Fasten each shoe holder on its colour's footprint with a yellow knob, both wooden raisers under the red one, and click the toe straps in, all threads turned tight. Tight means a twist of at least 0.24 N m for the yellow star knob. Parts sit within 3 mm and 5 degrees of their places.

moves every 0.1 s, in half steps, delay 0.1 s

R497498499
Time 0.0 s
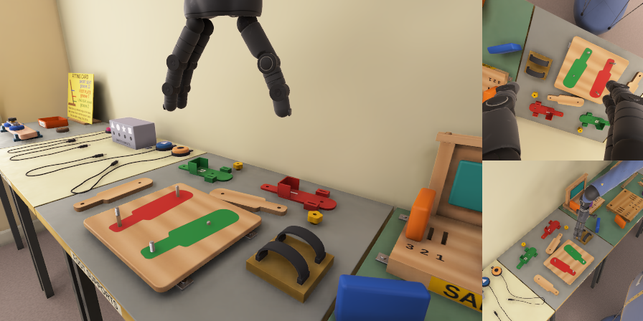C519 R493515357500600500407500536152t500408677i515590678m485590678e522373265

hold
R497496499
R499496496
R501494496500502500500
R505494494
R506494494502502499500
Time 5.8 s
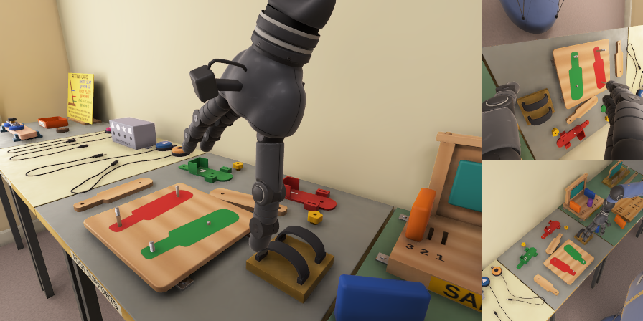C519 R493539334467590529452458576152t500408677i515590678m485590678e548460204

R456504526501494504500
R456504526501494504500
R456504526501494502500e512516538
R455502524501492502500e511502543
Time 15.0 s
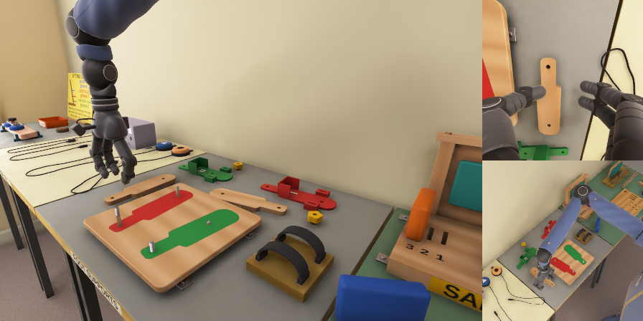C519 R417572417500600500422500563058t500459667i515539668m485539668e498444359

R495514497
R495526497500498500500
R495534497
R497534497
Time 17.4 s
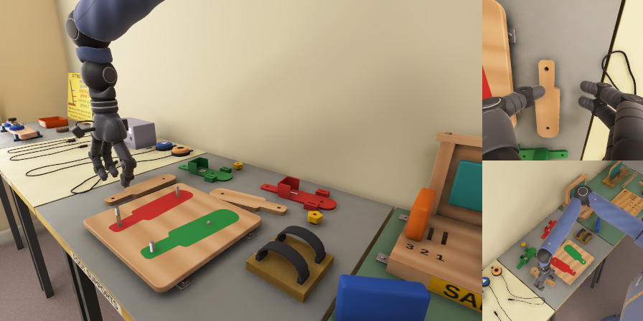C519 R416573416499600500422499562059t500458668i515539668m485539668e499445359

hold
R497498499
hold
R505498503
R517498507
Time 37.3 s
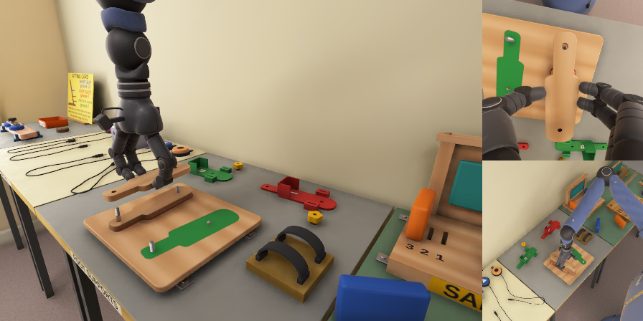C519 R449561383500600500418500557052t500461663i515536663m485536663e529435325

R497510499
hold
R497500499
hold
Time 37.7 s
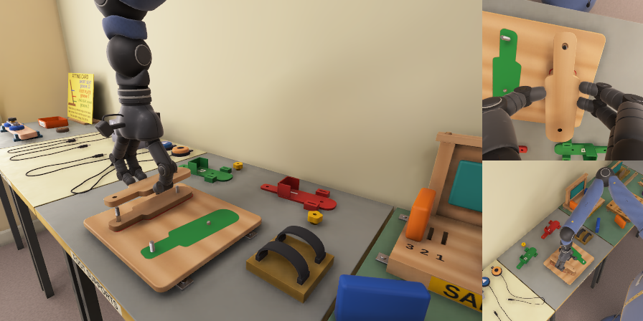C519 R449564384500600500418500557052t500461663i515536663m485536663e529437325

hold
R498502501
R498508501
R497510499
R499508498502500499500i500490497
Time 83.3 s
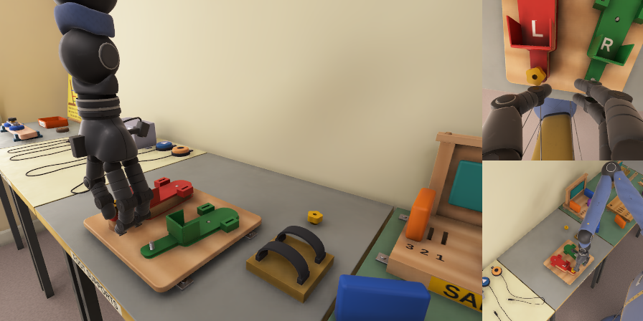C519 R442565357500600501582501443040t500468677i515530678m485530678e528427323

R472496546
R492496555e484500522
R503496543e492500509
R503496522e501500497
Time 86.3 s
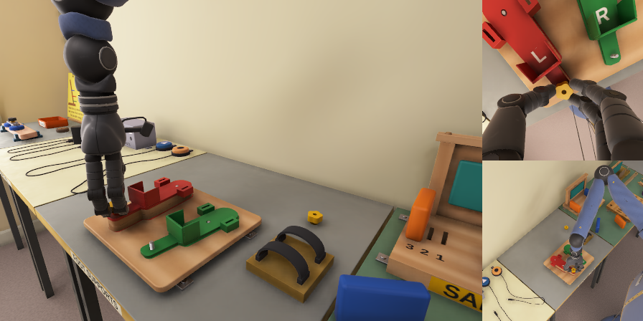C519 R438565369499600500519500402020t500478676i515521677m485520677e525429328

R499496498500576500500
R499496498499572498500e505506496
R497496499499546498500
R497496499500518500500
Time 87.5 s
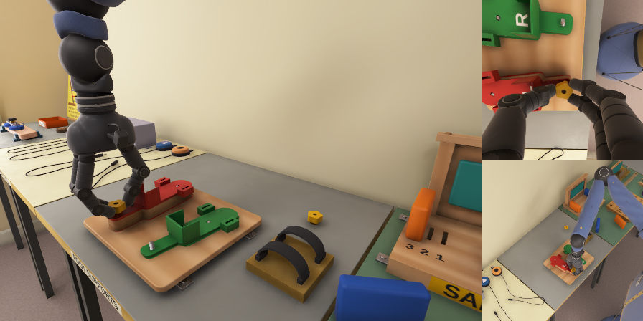C519 R438565368501600502423502437020t500478676i515521677m485520677e526432328

R497496499497532503500
hold
hold
R497496499498538501500
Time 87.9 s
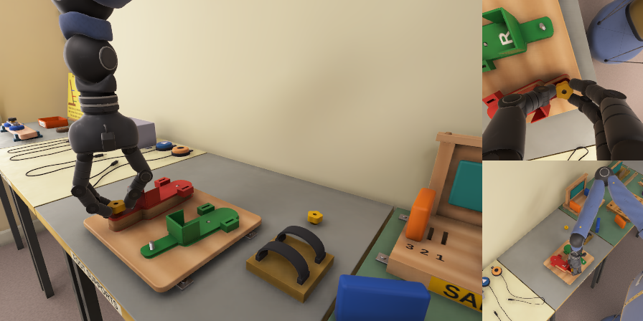C519 R439565368500600501410500456020t500478676i515521677m485520677e527434327

R497496499500578500500e506510494
R497496499500594500500
R497496499500596500500e510510491
R497496499500596500500
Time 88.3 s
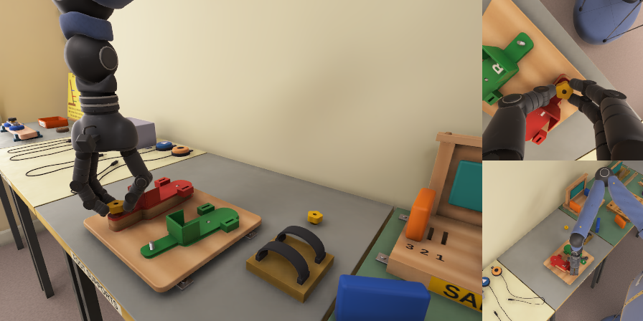C519 R439565368500600500400500507020t500478676i515521677m485520677e528435327

R497496499500590500500e505510494
R498496501500558500500
hold
hold
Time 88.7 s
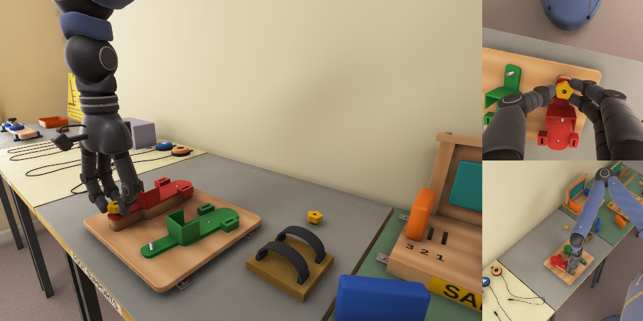C519 R439565368500600500417500556020t500478676i515521677m485520677e528437327

hold
R496496501500528500500
R496496501500558500500
R498496501500570500500e508508491
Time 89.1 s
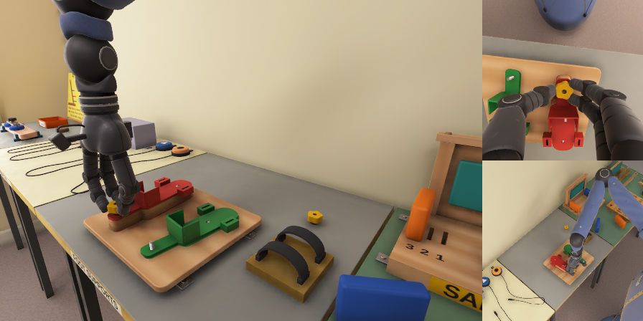C519 R439565368500600500429500571020t500478676i515521677m485520677e529438326

R498496501502566499500
R498496501502544499500
hold
hold
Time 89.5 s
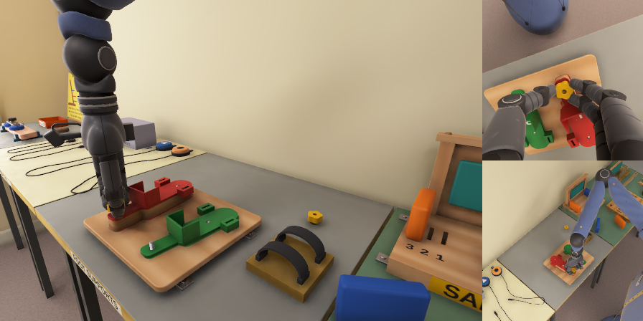C519 R439565367500600500455499590020t500478676i515521677m485520677e529439326

hold
R499496503500496500500t500515494i500488496m500489496
R499494503500492500500t500501500i500499500m500499500
R499494503500478500500t500499500i500501500m500501500
R498494501500460500500t500498500i500503500m500503500e503492495
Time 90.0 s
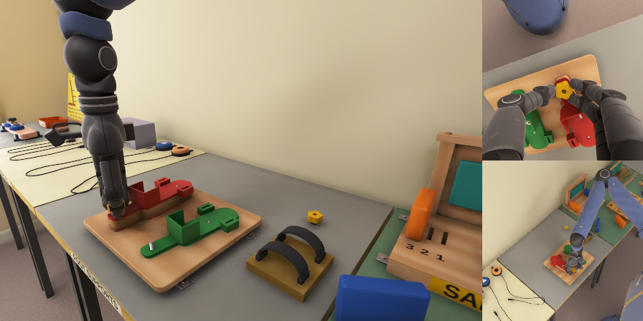C519 R439565368499600500452500588023t500476677i515522678m485520678e529439326

R498492501502434499500t500498499i500504499m500504499
R498490501502412499500t500498500m500504500e502488493
R498492501500402500500t500498499i500502500e502488493
R498492501500402500500t500498500m500502501e497488497
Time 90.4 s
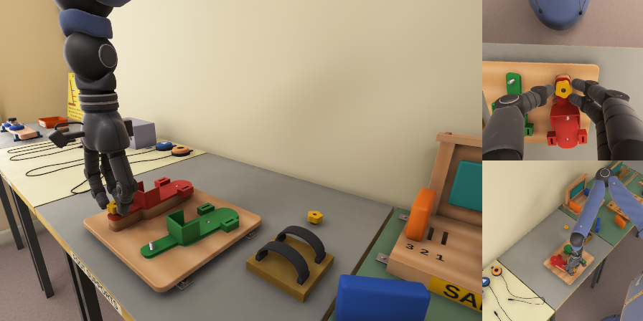C519 R439564368499600501420499561029t500473676i515525677m485524677e529436326

R498494501499402498500m500502501e498490501
R496494501499402498500m500502500
R496494499500400500500t500499500i500501501e497492499
R496494499500400500500m500501500
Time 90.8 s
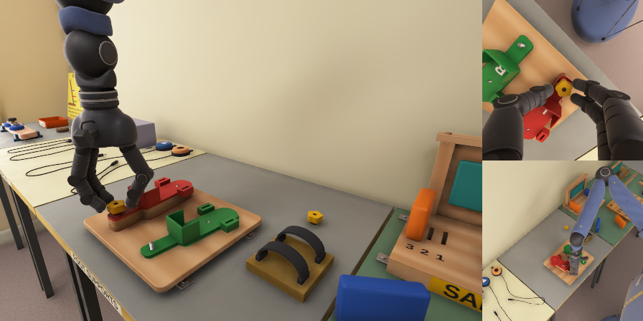C519 R439563368500600500400500494032t500472676i515527677m485526678e527434327

R497494499500402500500
R496496499500402500500e499494498
R496498499502402499500
R496498501502400499500e497490499
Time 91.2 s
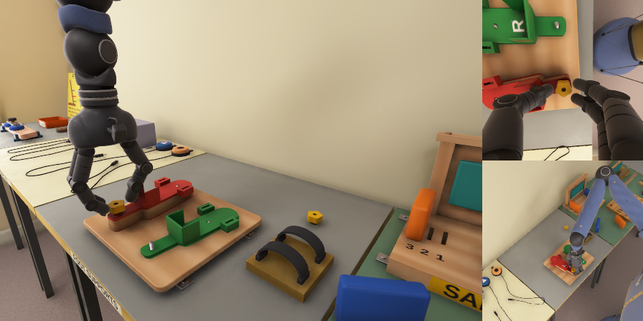C519 R438563368499600500436500424033t500472676i515528678m485527678e526431327

R496500501500400500500t500498501
R496500499500402500500e496496501
R497502497500402500500
R497500497500402500500e499494498
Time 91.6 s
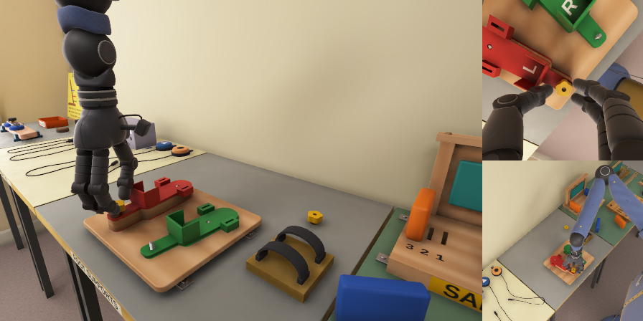C519 R438563369499600500493500400034t500471677i515528678m485527678e526429328

R497502497500400500500
R497502499502400499500t500501500e499494498
R497504499502402499500
R497502497500402500500e496496501
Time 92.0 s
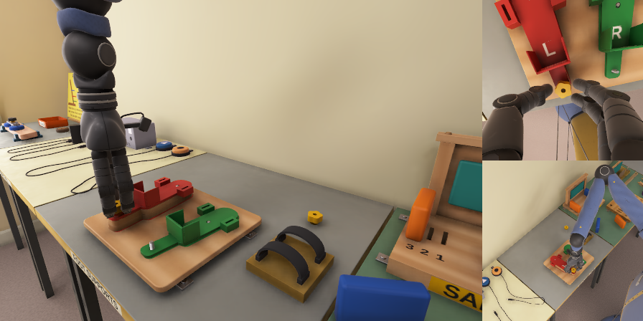C519 R438564368499600500561501420034t500471677i515528678m485527678e525428328

R497502497500408500500
R497500499500440500500
hold
hold
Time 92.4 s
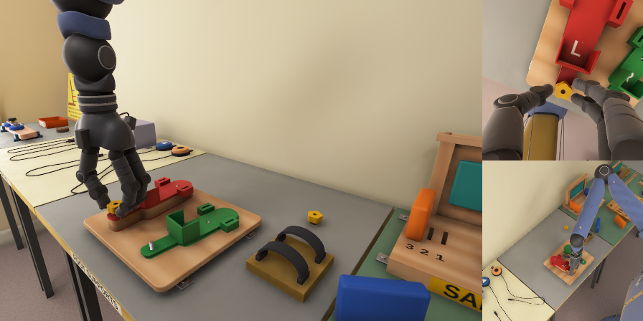C519 R438565368499600500595501469034t500471677i515528678m485527678e524427329

hold
hold
hold
R497496499
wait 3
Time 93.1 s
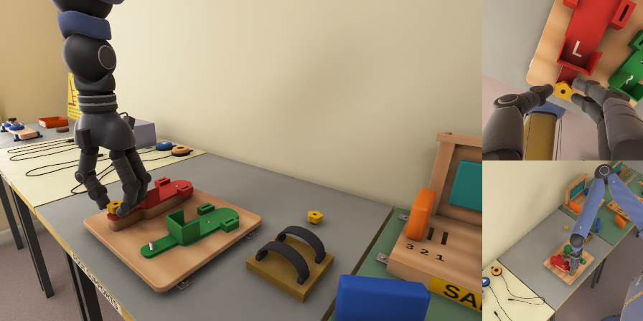C519 R438565368499600500595501470034t500471677i515528678m485527678e524427329

R497498499500484500500t500506500i500494500m500495500
R496498499502472499500
R496498499502478499500t500506500i500494500m500495500e496498501
Rt500500499i500494500m500495500
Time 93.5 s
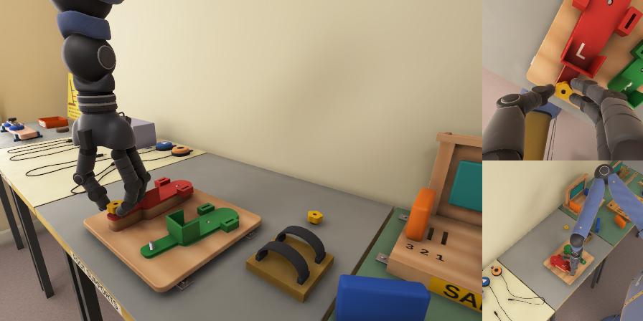C519 R438565368499600501598501482026t500475677i515523679m485523678e524427329

R497498499500504500500t500507497i500494498m500496498
R499498498500512500500t500519492i500486494m500487495
R497498499500528500500t500530486i500478490m500479491
R497496499500546500500t500532485i500477490m500478491
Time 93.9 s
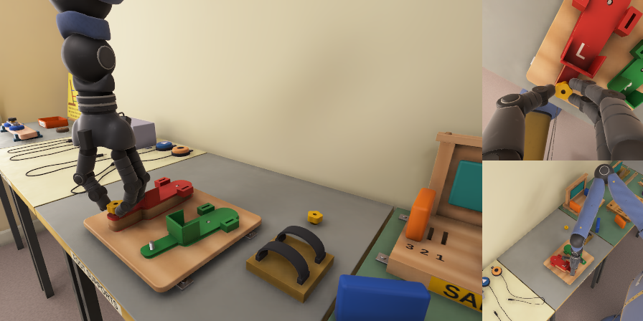C519 R438565368499600501597501474021t500477676i515520678m485521677e524427329

R497496499500562500500e506506494
R497496499500570500500
R497494499500574500500
R499496498500576500500
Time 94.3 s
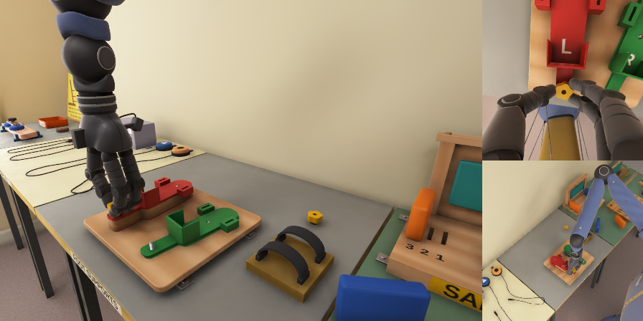C519 R438565368499600501574501433020t500478676i515520678m485521677e524428329

R499496498500576500500e506508494
R497494499498572501500
R497494499500546500500
R497496499500518500500
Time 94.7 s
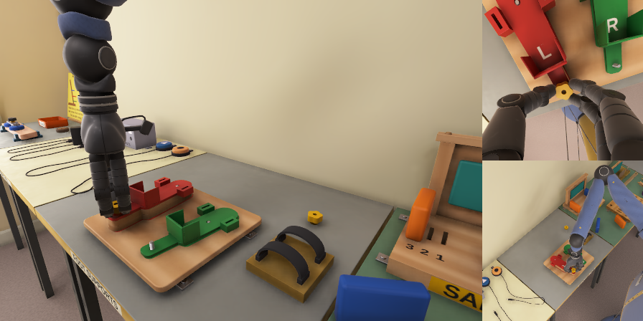C519 R438565369499600500538500407020t500478676i515520678m485521677e525429329

hold
hold
hold
R497494499500540500500
R497494499500578500500e506510494
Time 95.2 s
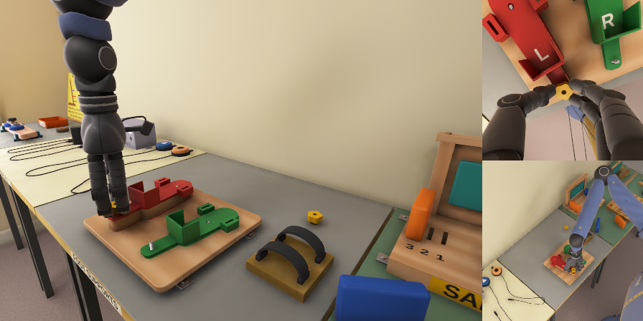C519 R438565369500600500535500406020t500478676i515520678m485521677e525429329

R497496499500596500500
R497494499500598500500e510510491
R497494499500598500500
R499496498500592500500e508512491
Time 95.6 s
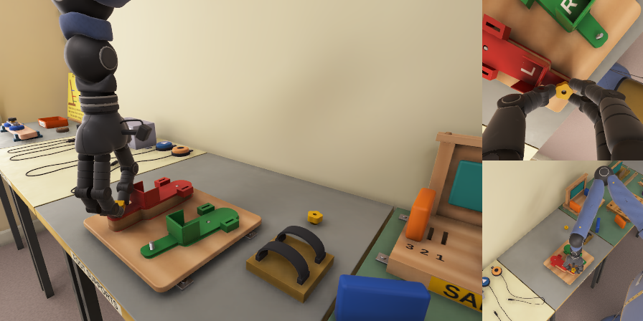C519 R438565369499600500475500403020t500478676i515520678m485521677e526431328

R500496500498560501500
R498498501497526503500
R498496501
hold
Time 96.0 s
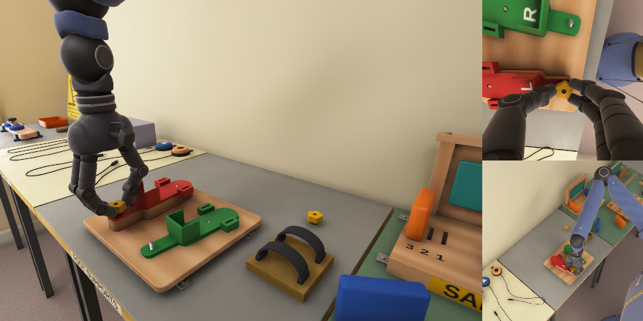C519 R438565368501600502438502422019t500478676i515520678m485520677e526432329

R498496501497512503500
R498496501497544503500
R500496500497580505500e516514483
R499496498497598505500
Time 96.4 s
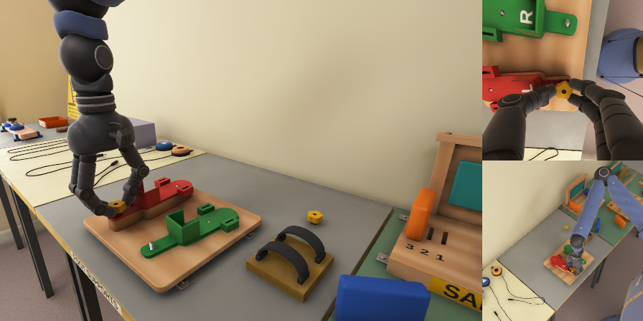C519 R438565368501600502429502430019t500478676i515520678m485520677e526433328

R497496499497600505500e510512486
R496496501499572503500
R496494501500534500500
Rt500528487m500477491
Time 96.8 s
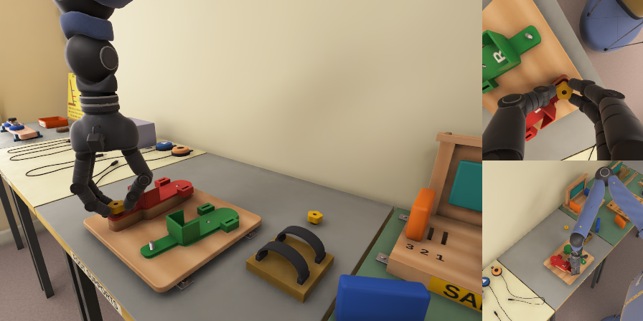C519 R439565368499600500401499485019t500479676i515519677m485522677e528434327

hold
hold
hold
hold
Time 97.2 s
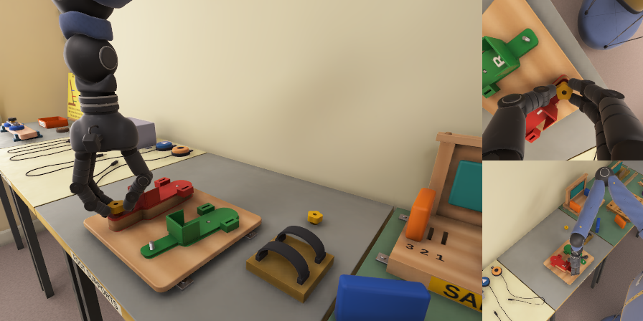C519 R439565368500600500401500486019t500479676i515519677m485522677e527434327

hold
hold
Rt500527487i500480491m500478491
Rt500513495i500490497m500489497
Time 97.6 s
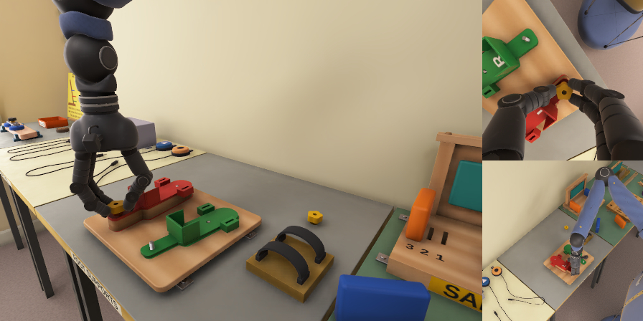C519 R439565368500600500401500486019t500479676i515519677m485521677e527434327

Rt500499500i500500501m500500501
R497496503t500498500i500502500m500501500
Rt500498500i500503500m500503500
Rt500498499i500504499m500504499
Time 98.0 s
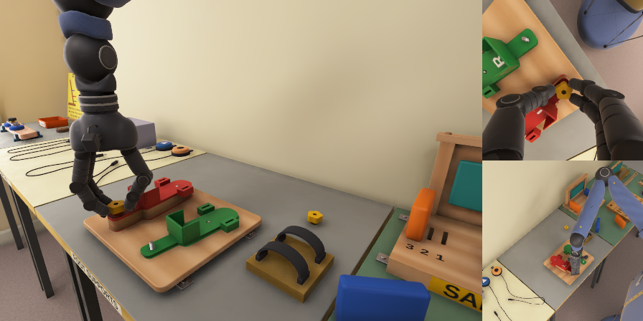C519 R439565368500600500401500487024t500476676i515521678m485523678e527434327

Rt500498500
Rt500498500i500503500m500501500
Rt500499500i500502500
R497490499i500501500
R497482499t500499500i500502500
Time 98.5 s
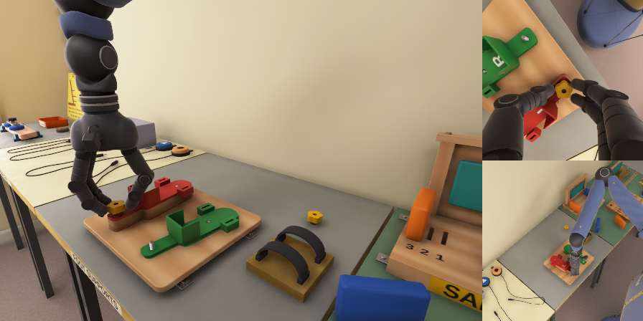C519 R439565368500600500401500488030t500473676i515525678m485526677e527434327

R504466501m500501500
R517454501t500498501
R545454503500490500500i500501501
R577466506500478500500
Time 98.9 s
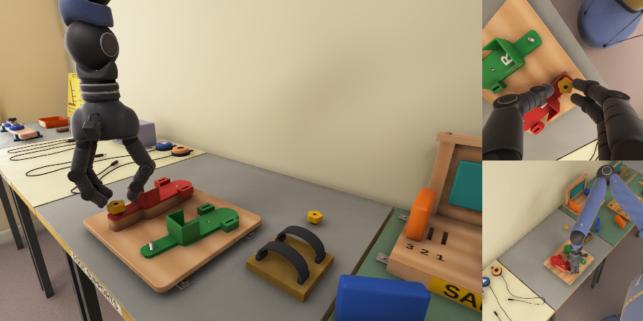C519 R441558369499600501401500487032t500472676i515526678m485527678e531430320

R601482509500464500500i500501500e544494413
R610492510499454498500m500501501e541498416
R608496511499450498500e535504424
R608498511499448498500e532508427
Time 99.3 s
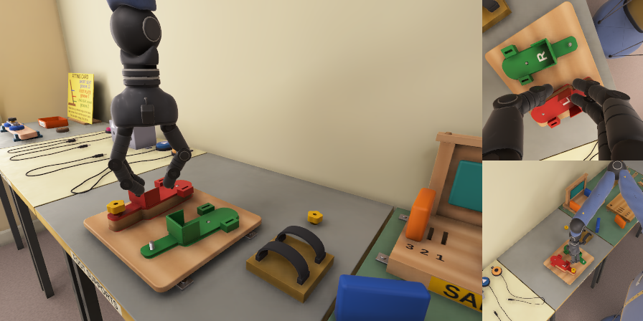C519 R463555371499600500408499460034t500471677i515527678m485527678e539429303

R609496513499448498500e527506433
R610498510499448498500e523506439
R610496510501448497500e518504444
R610496510501448497500e514502452
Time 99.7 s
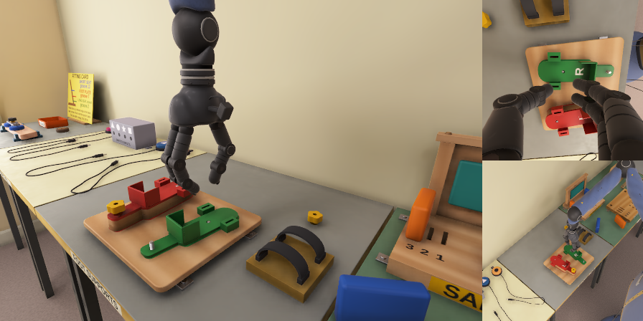C519 R486555374499600500429499429034t500471677i515527678m485528678e545430290

R608498511501448497500
R609498513501448497500
R609496513501448497500
R610496510501448497500e506500477
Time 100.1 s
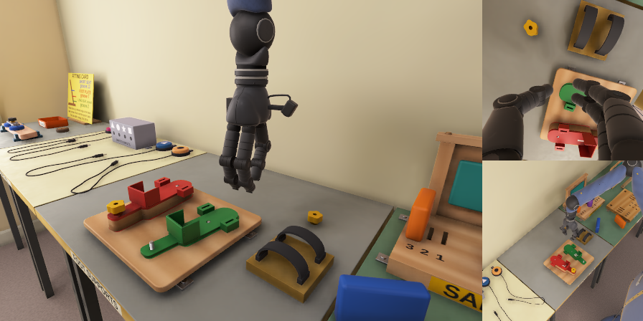C519 R507555377499600500456500410034t500471677i515527678m485528678e547430283

R607502509501450497500e504500484
R602510511501452497500e502502493
R586526509501460497500e505528503
R567538507501472497500e509548503
